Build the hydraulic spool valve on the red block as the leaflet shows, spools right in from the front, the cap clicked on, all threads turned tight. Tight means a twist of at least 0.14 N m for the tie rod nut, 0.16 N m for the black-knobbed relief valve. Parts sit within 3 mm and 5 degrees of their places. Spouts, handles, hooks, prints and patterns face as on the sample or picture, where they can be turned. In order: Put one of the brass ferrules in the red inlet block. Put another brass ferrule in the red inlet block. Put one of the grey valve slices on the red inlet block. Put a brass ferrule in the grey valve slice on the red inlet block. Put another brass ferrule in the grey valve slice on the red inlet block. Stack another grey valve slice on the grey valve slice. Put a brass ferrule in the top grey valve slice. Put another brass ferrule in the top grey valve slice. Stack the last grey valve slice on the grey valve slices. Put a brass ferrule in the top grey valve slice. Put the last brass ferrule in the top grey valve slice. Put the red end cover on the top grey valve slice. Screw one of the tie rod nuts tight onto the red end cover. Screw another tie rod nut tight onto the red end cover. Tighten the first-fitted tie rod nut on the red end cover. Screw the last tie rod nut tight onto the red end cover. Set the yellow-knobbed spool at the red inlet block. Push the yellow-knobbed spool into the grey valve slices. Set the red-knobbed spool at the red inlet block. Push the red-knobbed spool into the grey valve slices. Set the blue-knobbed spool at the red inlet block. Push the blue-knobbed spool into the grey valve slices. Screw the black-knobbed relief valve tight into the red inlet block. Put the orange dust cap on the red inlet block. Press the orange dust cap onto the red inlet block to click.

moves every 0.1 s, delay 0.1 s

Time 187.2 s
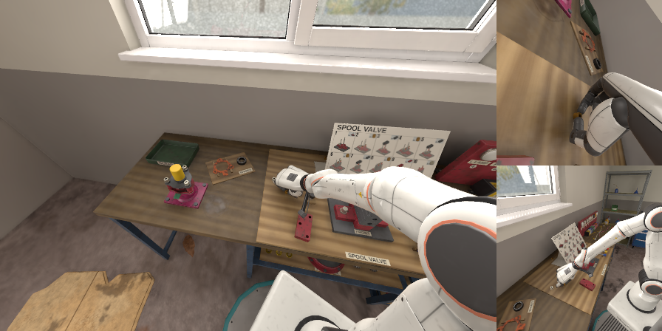C547 R545668365522593528423499564001t524551654i526582656m509564589r486560580l469559573e551535256

Rt500499500i500501500
Rt501498499i500502499
Rt500497499i499502499
Rt500493501i499507500m500498506r500499502l501498503
Rt500495501m500497510r500497509l501497505
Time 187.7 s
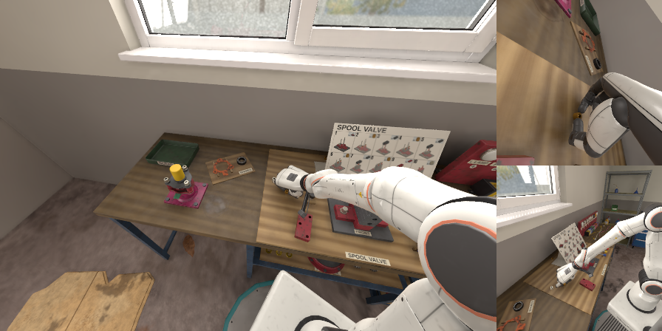C547 R545668365522593528423499564007t524547653i525585655m509564589r486560580l469559573e551535256

Rm500497511l501497508
Rm500500509r500499504l501499506
R501496499m500501506r500500503l501499505
R501490499500500501500m500500503r500500503
R501486500497500503500m500500502l500500503
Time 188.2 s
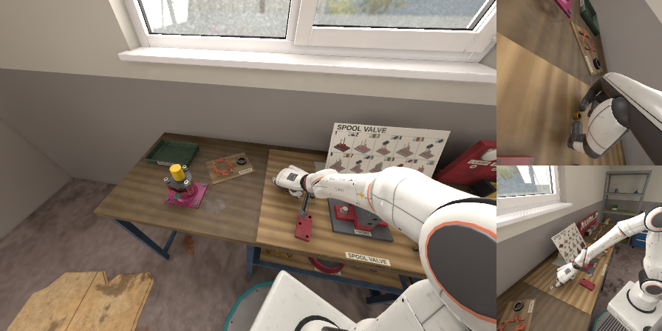C547 R545667365522593528423498564013t524542654i525591656m509562604r486557589l470555582e551534256

R502488501493500506500r500500503
R503491503490500509500r500500503
R504493503487500511500
R505493504486500512500
R506493503485500512500
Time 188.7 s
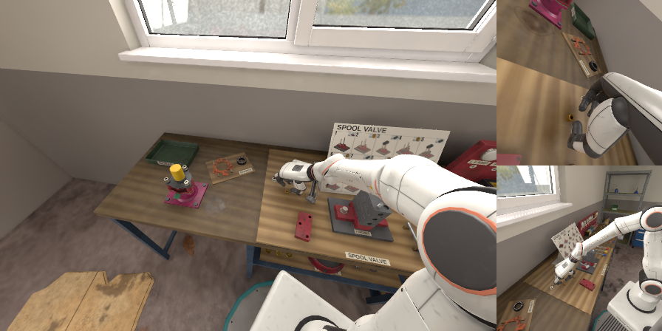C547 R545662366508599513423498564012t525542654i525591656m509561605r486557594l470556584e553535259

R505493503485500512500
R505494504486500512500
R504495504486501512500
R504497502488501511500
R502501501492500508500
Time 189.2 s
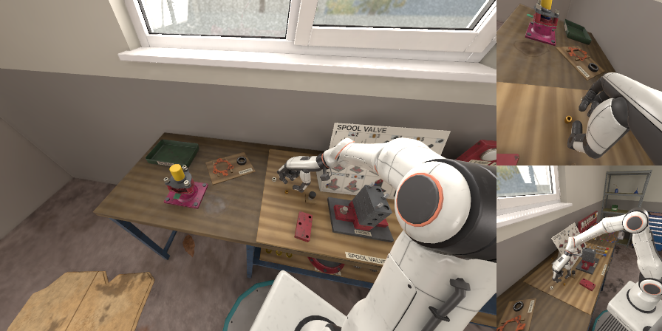C547 R546659367486598486424498565012t525542654i525591656m509561605r486557594l470556584e559542272

R501508500496500504500
R500509499
hold
hold
hold
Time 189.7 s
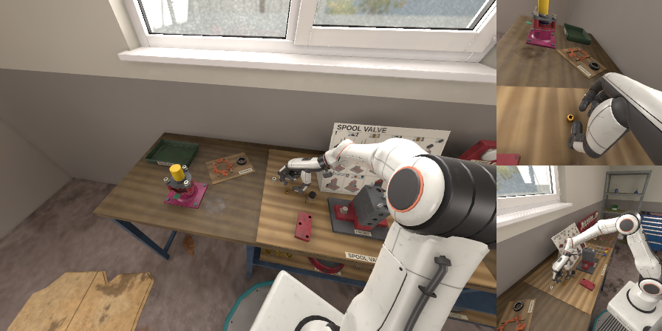C547 R547661367480596480424498565012t525542654i525591656m509561605r486557594l470556584e562546279

R500499499
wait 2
R496503496
R492506492
R491509491499499500500
R493510493
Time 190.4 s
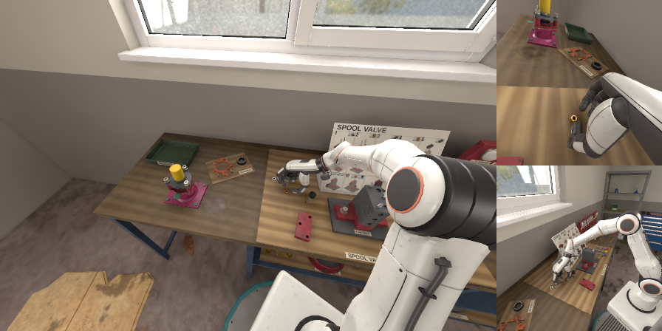C547 R544664365480596480424498565012t525542654i525591656m509561605r486557594l470556584e562546278

R496511496
R499509498
R501505499
hold
hold
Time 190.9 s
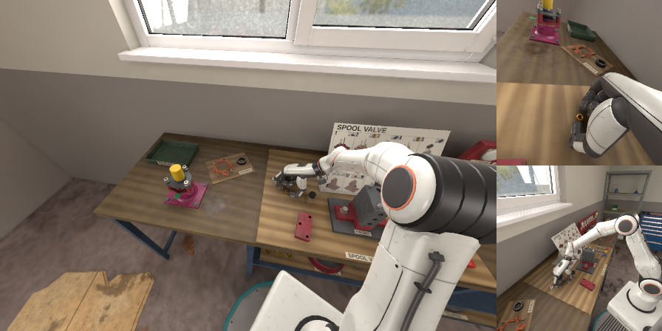C547 R543668364481596479424498564012t524542654i525591656m509561605r486557594l470556584e562547280

R500499498t500502500i500498500
Rt500505500i501496500
Ri501495500
Ri501495500
Rt500502500i500495500
Ri500495500
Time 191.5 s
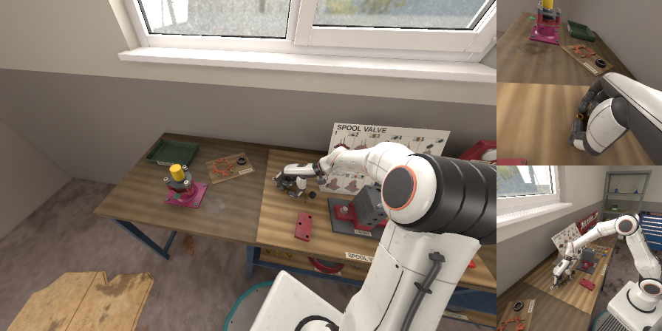C547 R543668364481596479424498564006t525547654i526586656m509561605r486557594l470556584e562547280

Rt500502500i500495500
Rt500499500i501495500
Rt500503498i500497498m500501499r500500499l501500499
Rt501509496i501493495m500500496r500500496l501500496
Rt502514494i502490493m500500495
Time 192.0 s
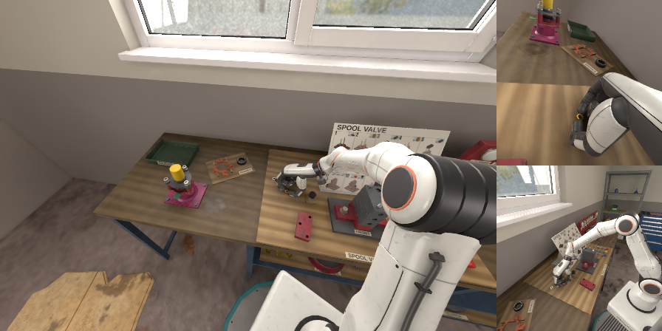C547 R543668364481596479424498564003t524547654i526581657m509561605r486557594l470556584e562547280

Ri502490495m500500495r500500496l501501496
Rt501513495i502489495m500500495r500500496l501501496
Rm500500496r500500496
Rm500500496r500501496l500501497
R500498499t502512495i502488494m500500496r500501496l500501497
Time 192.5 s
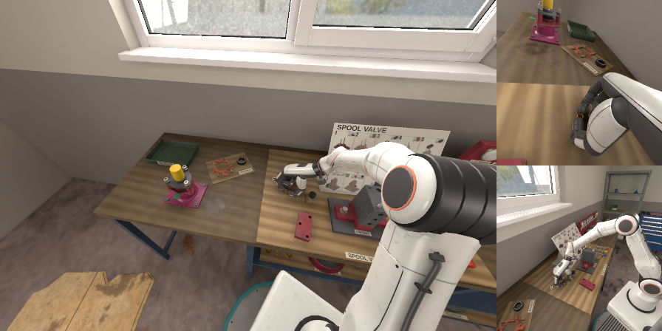C547 R543668364481596479424498564000t524550654i526581656m509562597r486557587l470557578e562547280

R501491499m500500496r499501496l500501497
R503483499m500501496r499501496l500501497
R511476500501502500500
R519471500500503500500m500502498r500502498l500501498
R529466501500504500500
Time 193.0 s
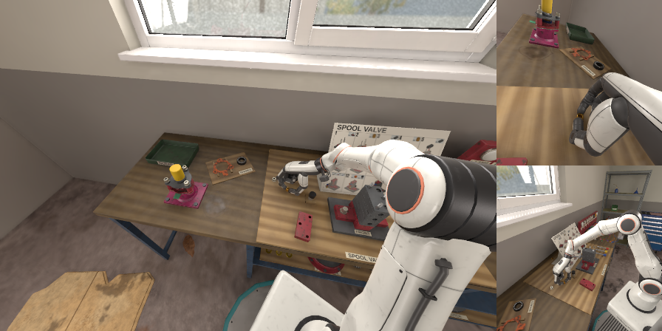C547 R545663364480596480424498565001t524550654i526581656m509563591r486558581l469559573e562545277

R535463502500505500500
R538461502499506500500m500500499r499502499
R538461502499506500500
R539463500499505500500
R540465498499505499500
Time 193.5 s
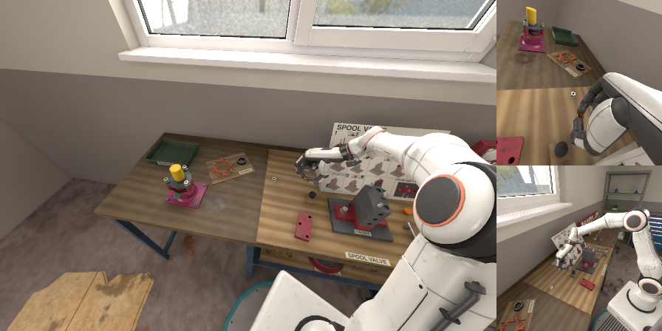C547 R563643366478596482431498573001t524550654i526581656m509564589r485561580l469559572e565542270

R542467495499506499500
R543470493500506500500
R546473490500505500500
R547478487499505500500
R547482484499506500500
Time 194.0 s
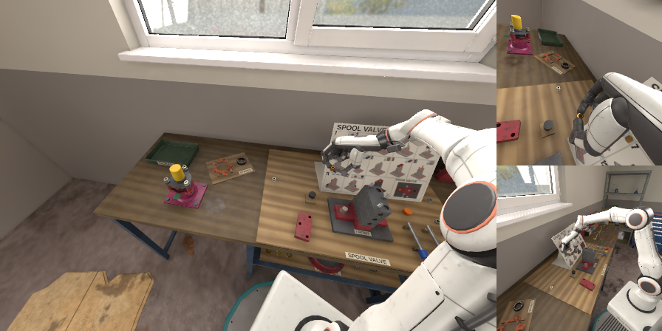C547 R586626364477596485439498579001t524550654i526581656m509564589r485561580l469559572e570541266

R546487481499506500500
R546493477499505499500
R545498474499505499500
R545503472499505500500
R542506471500505500500
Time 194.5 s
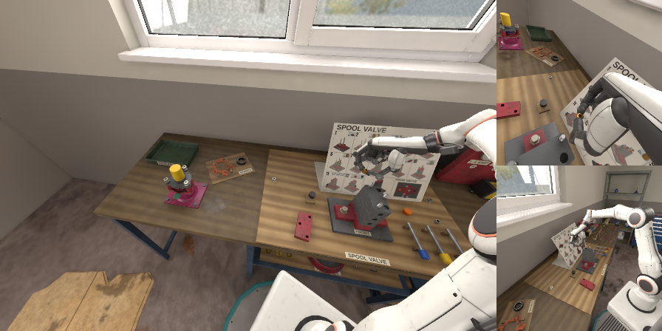C547 R611620354475596487448498586001t524550654i526581656m509564589r485561580l469559572e578542263

R528507475500504499500
R513506479499503499500
R498506486
R490505490
R490502495
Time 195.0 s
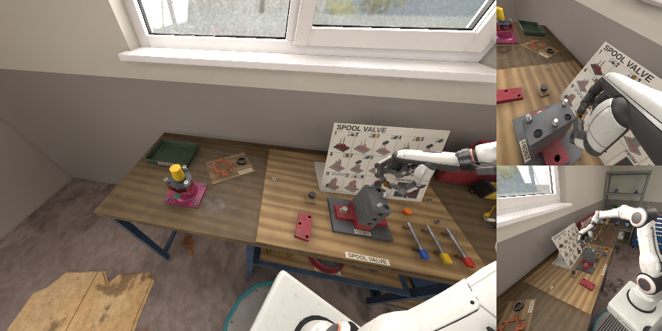C547 R623624342474596489455498589001t524550654i526581656m509564589r485561580l469559572e581542259

hold
hold
hold
hold
hold
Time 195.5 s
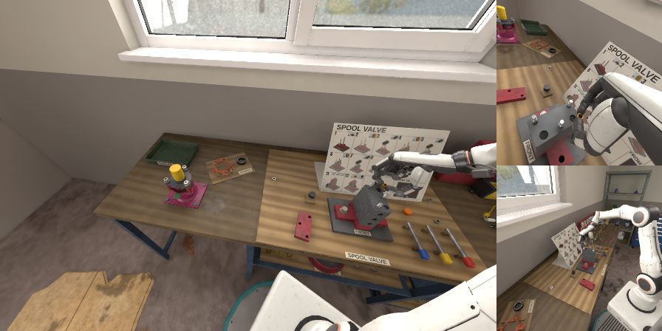C547 R621625341475596488454499589001t524550654i526581656m509564589r485561580l469559572e579541258

R499499499
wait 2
R496501498
R493504497
R492505497
R493504497
R496503497
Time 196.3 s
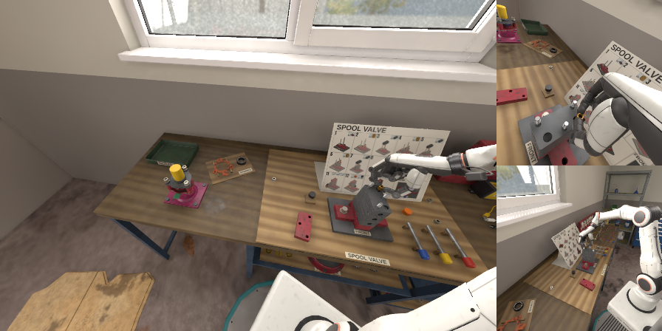C547 R618627340475596488454499589001t524550654i526581656m509564589r485561580l469559572e578540257

R498502498
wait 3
R500499499
hold
R501500499
R500501499
R500502499
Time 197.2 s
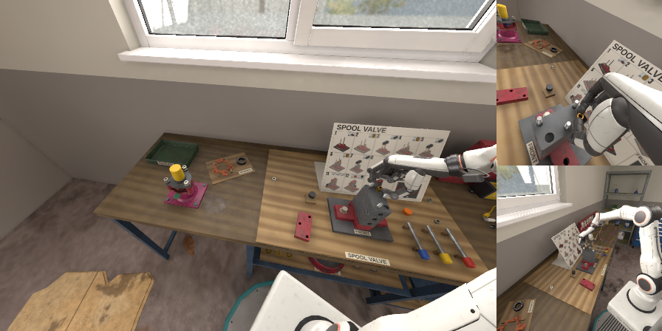C547 R618628340475596488454499589001t525550654i526581656m509564589r485561580l469559572e577540257

R499502499
R499503499
R499504499
hold
hold
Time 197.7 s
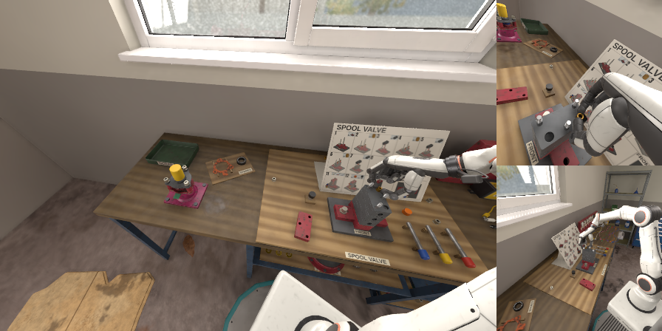C547 R618629340475596488454499589001t525550654i526581656m509564589r485561580l469559572e578540257

R499501499t501506497i501494497
R499499499t500500501i500499500
R499497499t500499500i500501500
R499496499t500498500i500502500
R500493499t500498499i500502499
R500490499t500505499i500496499m499498516r500496514l501496512
R500491499t501514496i502488495m499498513r500497511l501497510
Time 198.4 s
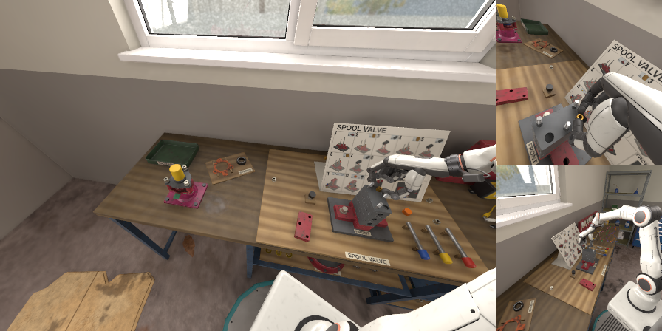C547 R618627340475596488454499589005t525547654i526583656m509564589r485561580l469559572e577540257

R499494499t503522491i504481490m500500506r500499504l501499504
Rt500500502i500500502m500501505r500500504l501500504
R500500500t499498503i498501504m500500505
R500503500t499499503i497500504l500499504
R500504499t499503501
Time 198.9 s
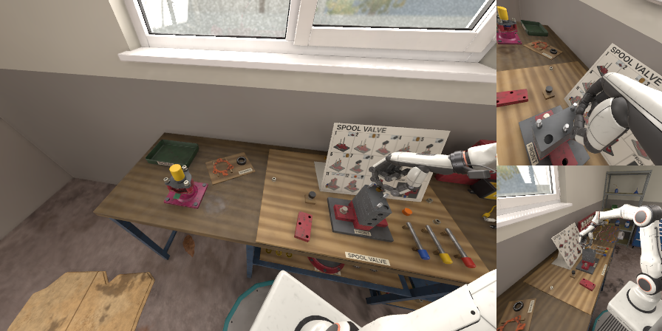C547 R618625340475596488454499589000t525556654i527576656m509562604r486557593l470556584e577540256

R499504498t500501500i500499500
R499507498t501509496i502491495m500500498r500500498l501501498
R498508498t502517491i503483490m500499495r500500496l501501496
R498509498t503522488i504479487r500500496
Rm500500495r500500496l501501496
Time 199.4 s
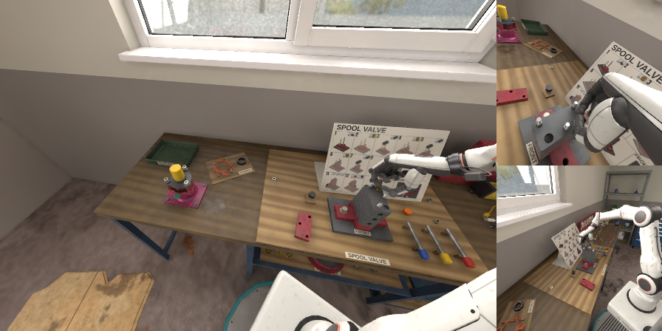C547 R618627340475596488454499589000t525558653i528573656m509561603r486557592l470556583e577540257

R499506499t503520489m500500495r500500496l501501496
Rr500501496
Rm500500496r500501496l500501497
R499504499m500500496r500501496l500501497
R499499499m500500496r500501496l500501497
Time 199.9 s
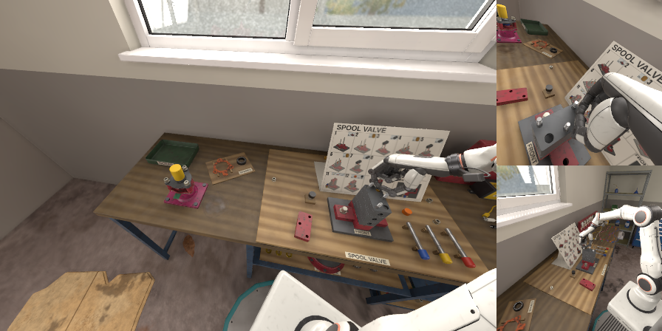C546 R618627340475596489454499589000t524559652i527573655m509561596r486558585l470557577e577540257

R501492500i504481488m500500497
R507486503t502512493i502489492m500500501r500500501l501499501
R514483506t501496500i499505498m500501506r500499503l500500504
R515486507t500485502i497516501m500500507r500499509l500499506
R513490506t500484503i498516502m500501510l500499504
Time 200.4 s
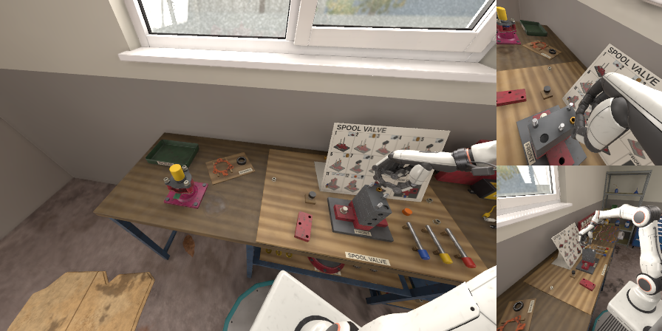C547 R621622342475596488454499589000t525558652i528574655m509561594r486558584l470558576e579541258

Ri498512502m500500508r500499506l500499503
R501498500t500496500m500501505r500500503l500500502
Rm500500502r500500503l500500502
Rl501500502
R499499499
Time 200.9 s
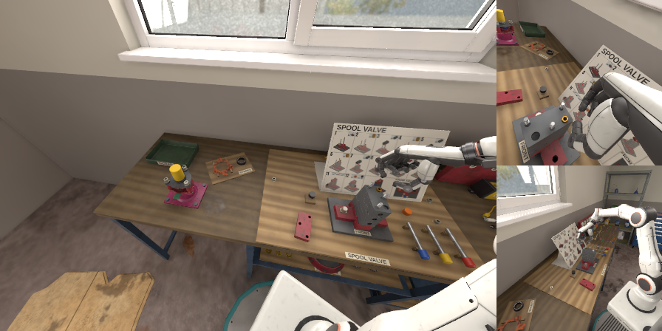C547 R624620343475596488454499589012t524543654i524591656m509562605r486557593l469557582e581543259

R497494500500501500500l501499501
R493489502501503499500l500499501
R479491508502507497500l500499501
R465497515502512495500
R455499519503515493500
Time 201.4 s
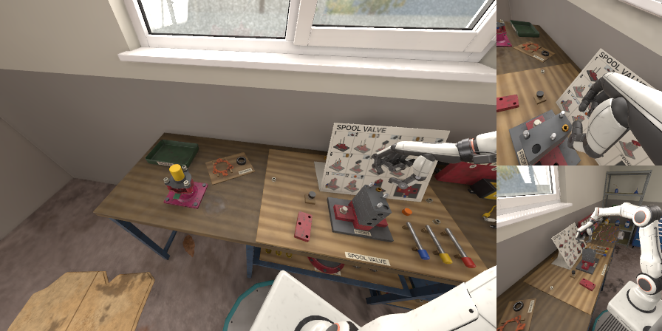C547 R618617346476597491461499592012t524543654i524591656m509561605r486557594l469556584e577540257

R451500520504517493500
R450501521504518493500
R451503521504518493500
R453505520503517492500
R455508519503516492500
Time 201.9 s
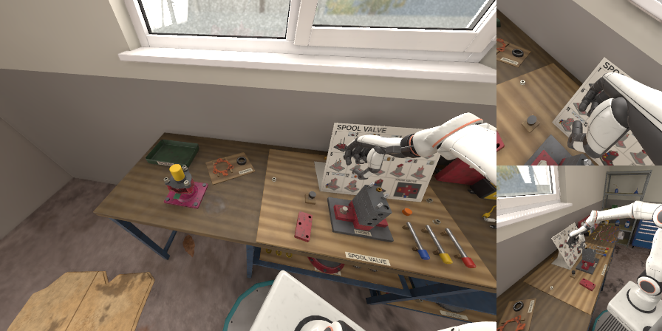C547 R594619358487599501492498600012t524543654i524591656m509561605r486557594l469556584e556532243

R461510517503514494500
R468511514502512495500
R473511512502511495500
R474511512502510495500
R477511512501509495500
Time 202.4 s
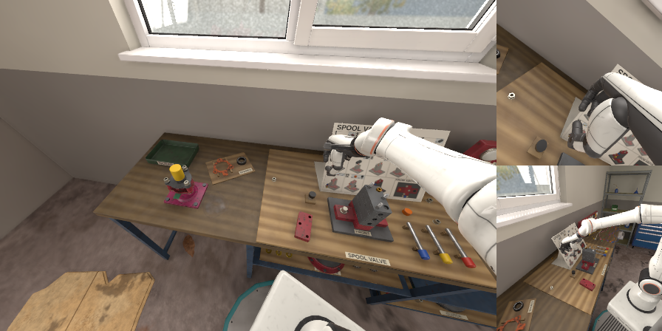C547 R576625367499600504516496599012t524543654i524591656m509561605r486557594l469556584e549531236

R479512513501509496500
R480513514501509496500
R483514517500510495500
R486515521500511494500
R489517525499511493500
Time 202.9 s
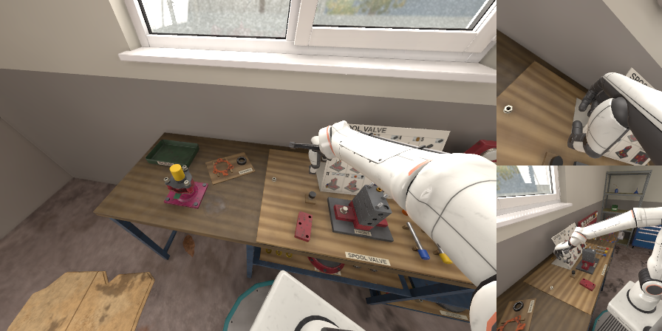C547 R566632375508600503533494594012t524543654i524591656m509561605r486557594l469556584e549532242

R495521532499513492500
R501523539498514491500
R507525543498514490500
R512524543498515490500
R518522540498515491500
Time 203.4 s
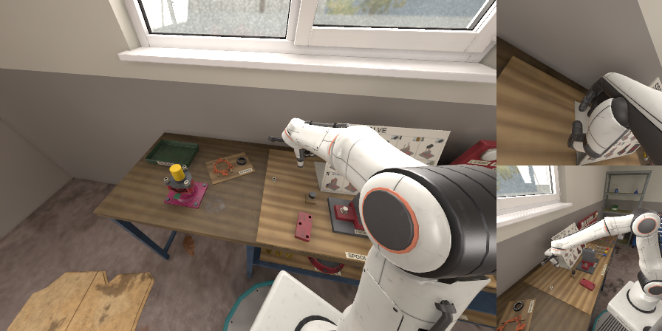C547 R567644395523597495554491584012t524543654i524591656m509561605r486557594l469556584e545540269

R524520538498515493500
R532517533498516497500
R539514528498516500500
R545509523499516502500
R546507519500515503500
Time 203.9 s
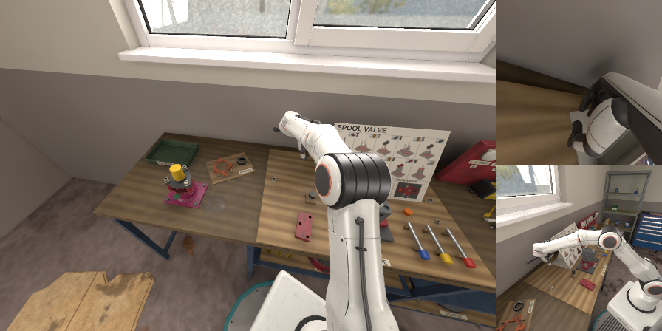C547 R583654413526595481576492564012t524543654i524591656m509561605r486557594l469556584e546561298

R544505515500514503500
R538505512500512503500
R531506509500510503500
R519509505
R508511502501502500500
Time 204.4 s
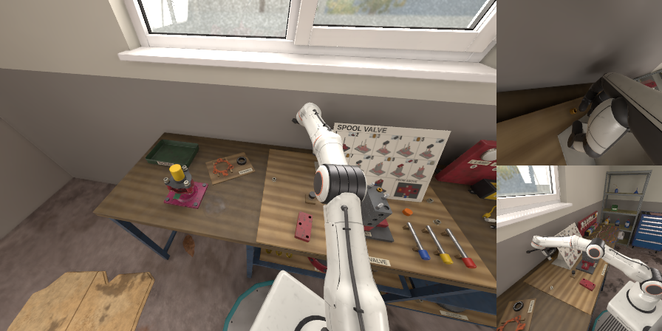C547 R602658420514596475589499545012t524543654i524591656m509561605r486557594l469556584e555585313

R501506500
R500502498
hold
hold
hold
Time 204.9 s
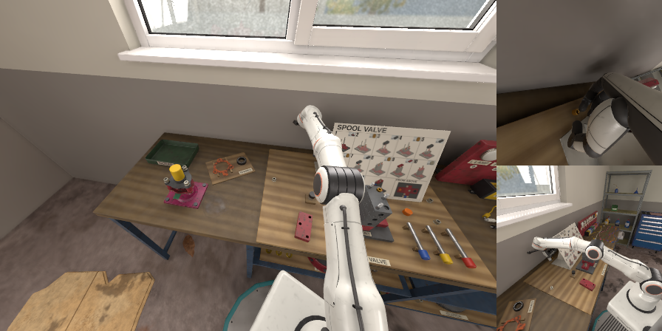C547 R603661420514596476590498544012t524543654i524591656m509561605r486557594l469556584e556587314

hold
hold
hold
R501498498
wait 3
R505502499
R510504500
R514506500500499501500
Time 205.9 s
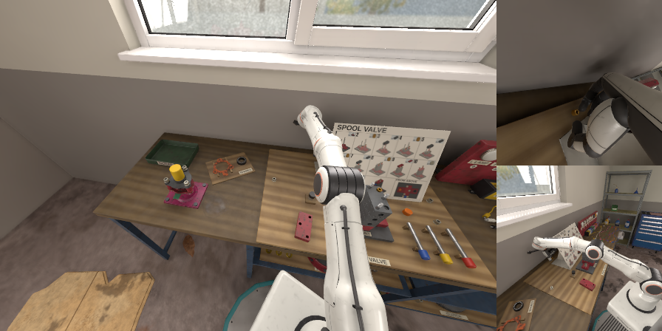C547 R604661420514596476590498544012t524543654i524591656m509561605r486557594l469556584e557588314

R515506500
R512508499
R508509499
R503509499
R501507499
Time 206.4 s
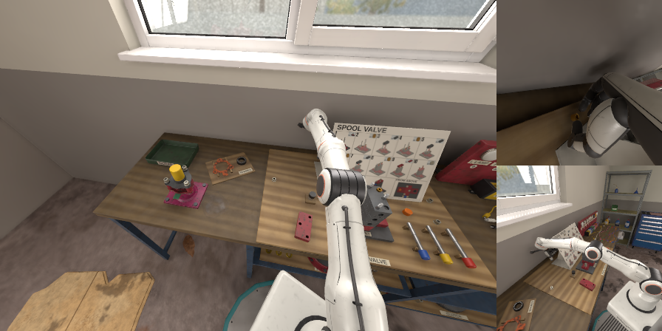C547 R610666421514596476589499545012t524543654i524591656m509561605r486557594l469556584e560591315

R500504498
hold
R500499499
R500499499t500502500i500497500
Rt500505500i501495500
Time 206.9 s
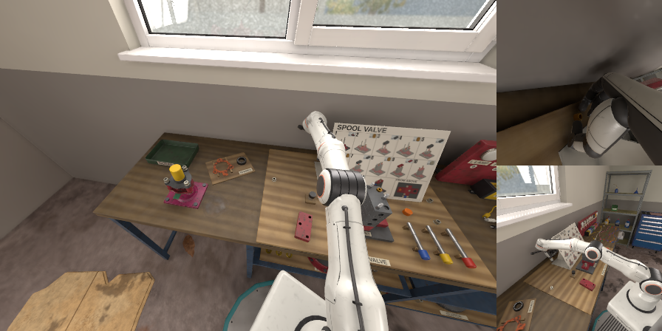C547 R610668421514596476589499545012t524543654i524591656m509561605r486557594l469556584e560592315

hold
Ri501495500
Rt500502500i500495500
Ri500495500
Rt500502500i500495500
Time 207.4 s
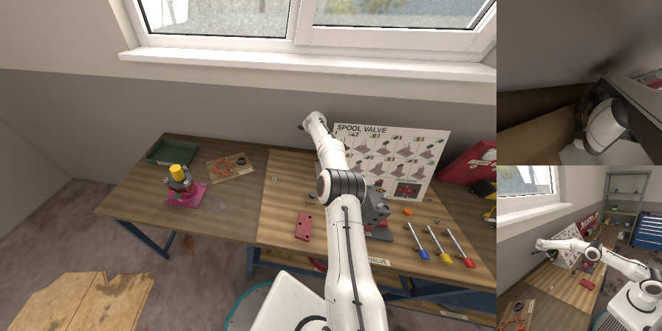C547 R610668421514596476589499545003t524548654i526584657m509561605r486557594l469556584e560592315

Rt500501499i500498498
Rt500506497i501494496m500500497r500500496l501500498
Rt501511495i502490494m500499495l501501496
Rt501512495i502489495r500500496
Rt502512495i502488495m500500495r500500496l501501496
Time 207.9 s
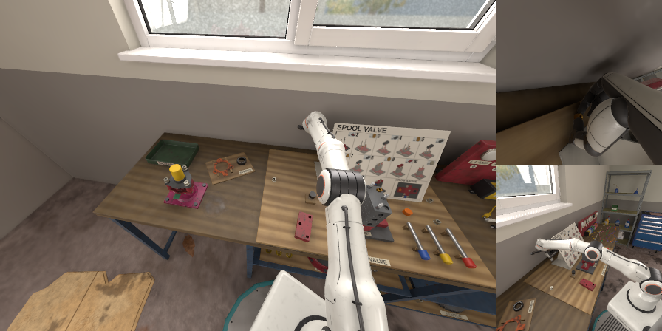C547 R610668421514596476589499545000t524550654i526581656m509561602r486557591l470556582e560592315

Rt502512495m500500495r500500496l501501497
Rr500500496l501501497
Rm500500496r499501496l500501497
R500497498m500500496r499501496l500501497
R500492498
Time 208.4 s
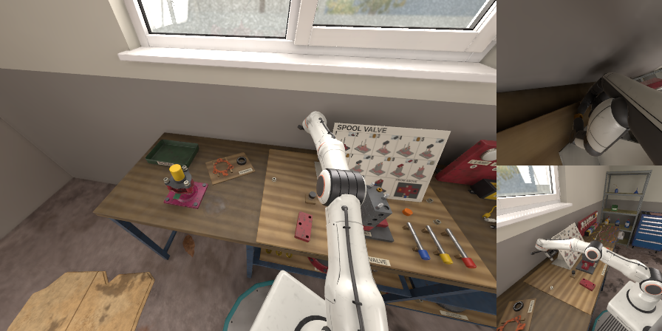C547 R610668421514596476589499545000t524550654i526581656m509561595r486557585l470558577e560592315

R497486498m500501497r500501497l500501497
R488486497500501500500
R476491496
R463496494500501500500m500502498r500502498
R455497492500501500500
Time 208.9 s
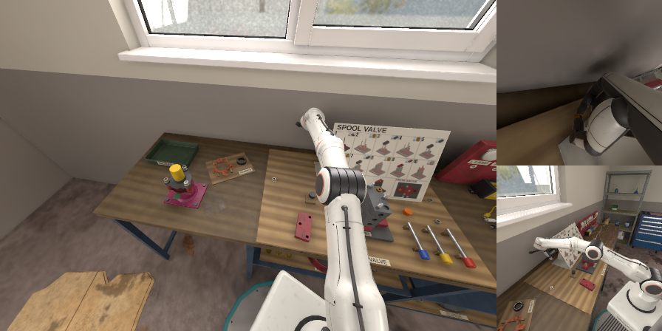C547 R605664420513596476590499544000t524550654i526581656m509562591r486558581l469559573e557588314

R450499491500502500500
R449500491r499502499
R449499491499502500500
R451499491
R459503493499501501500
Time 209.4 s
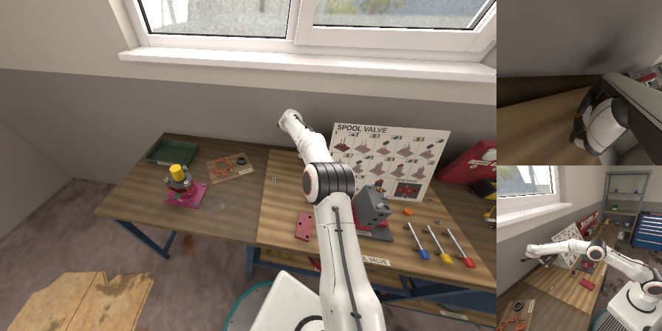C547 R579663416513596476591498542001t524550654i526581656m509564589r486561579l469559572e546581311

R469506494500501501500
R483510496
R495511498
R500509499
hold
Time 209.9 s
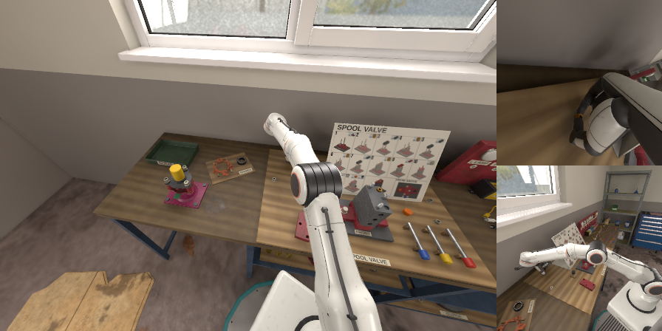C547 R565668414513596476591498541001t524550654i526581656m509564589r486561579l469559572e539582311

hold
hold
hold
Rt502509496i502491496
Rt501503499i501497499
Rt500499500i500501500
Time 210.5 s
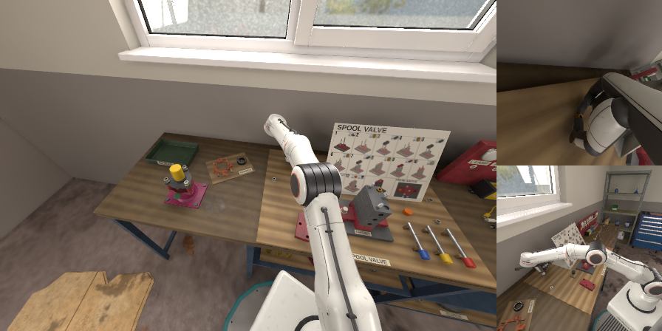C547 R565668414513596475591498541001t524550654i526581656m509564589r486561579l469559572e539582312

Rt500499500
Rt500498500i500502500
Rt500498500i500502500
Rt500494501i499507500m500499502r500499502l500499502
Rt500494501i499507500m500499508
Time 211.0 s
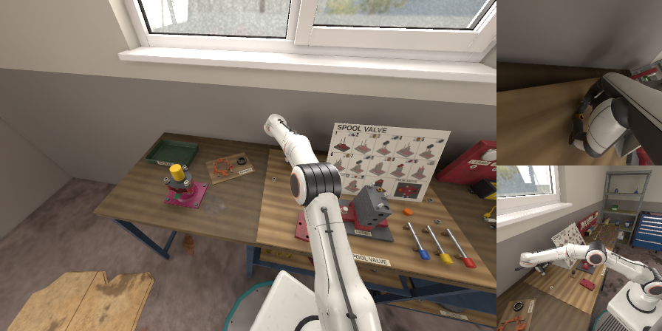C547 R565669414512596475591499541006t524547654i526584657m509564589r486561579l469559572e540582312

Rt500497500m500497510r500497508l501497507
Rm499498510r500498505l501499504
Rm499500508r500496506l502497505
Rr500497505l501498504
R501497498l501498504
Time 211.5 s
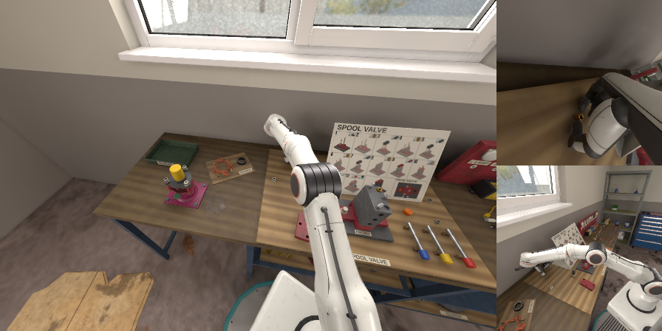C547 R565669414512596475591499541012t524543654i525590657m509561603r486556588l470555580e540582312

R501492498m500500502r500500503
R500487498501501501500r500501502l500501502
R501487497505501502500r500501502
R502489496509501503500r500501502l500501502
R502490494512501505500
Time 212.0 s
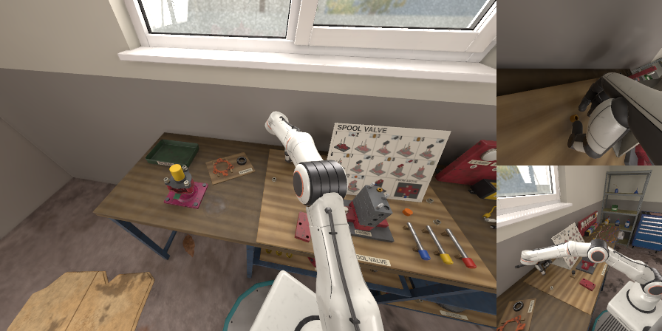C547 R565665414511597480592498540012t524543654i525591657m509561605r486556593l469555584e540578310

R502490493514502506500
R503491492516502507500
R503491492516502507500
R502491492516502506500
R501492493515502506500
